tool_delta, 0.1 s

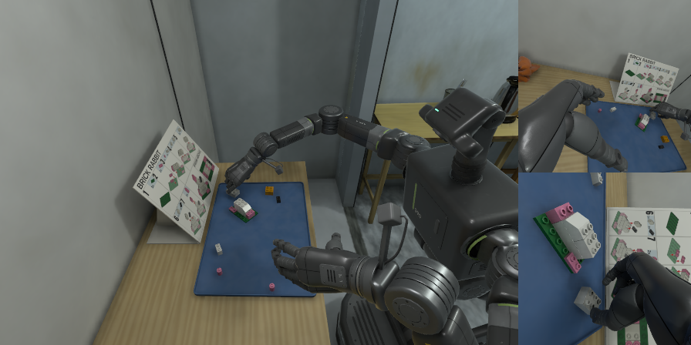R -141 737 838, -40 86 31, -62 0 -79, 25, tips 15 19 125, 15 75 125, 6 43 74, -10 40 65, -21 38 58. L 68 453 346, -7 54 84, 99 -4 11, 96, tips 15 12 123, 21 -106 124, 4 -106 125, -13 -107 122, -28 -104 102. Camera 789, -4 62 78, 100 6 0

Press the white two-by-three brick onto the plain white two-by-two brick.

R495496508499499499499t500500500i500500500m500500500r500500500l500501501 L500500500500500500500
